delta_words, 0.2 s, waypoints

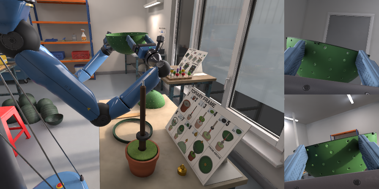R -21 58 852, -48 -50 72, 83 0 55, 94. L -147 58 1039, 49 -49 -72, -82 -1 -57, 94. Base. Camera 595, 0 39 92, 100 -1 0

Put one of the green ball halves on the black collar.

R left 4 up 3 near 1 tipaway 1 L left 1 up 2 near 1 tipnear 1 tipright 1 B500500500
